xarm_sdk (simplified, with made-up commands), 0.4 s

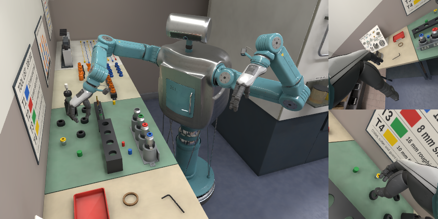R 650 -180 983, -1 0 -100, 94 -33 -1, 31, tips 15 24 124, 24 70 126, 6 70 125. L 339 411 1181, 0 0 -100, -100 0 0, 96, tips 15 12 123, 21 -106 124, 4 -106 125. Base. Camera 1115 686 1604, -66 -54 -52, -65 76 4
right.set_servo_cartesian([650.4, -180.1, 982.8, -179.6, 0.1, 70.7])
right.set_gripper_position(271)
right.move_thumb(15.3, 24.3, 124.2)
right.move_index(23.9, 69.9, 125.6)
right.move_middle(6.3, 69.9, 125.3)
left.set_servo_cartesian([338.6, 411.5, 1181.0, -180.0, 0.0, -90.0])
left.set_gripper_position(850)
left.move_thumb(15.1, 12.0, 123.1)
left.move_index(21.2, -105.7, 124.2)
left.move_middle(4.1, -106.2, 125.3)
base.move(0.0, 0.0, 0.0)

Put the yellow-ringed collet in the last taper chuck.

right.set_servo_cartesian([726.6, -220.2, 939.9, -180.3, 0.0, 75.7])
right.set_gripper_position(274)
right.move_index(23.9, 70.1, 125.5)
right.move_middle(6.5, 69.4, 125.5)
left.set_servo_cartesian([338.8, 411.4, 1180.8, -180.0, 0.0, -90.0])
base.move(0.1, 0.2, 0.0)
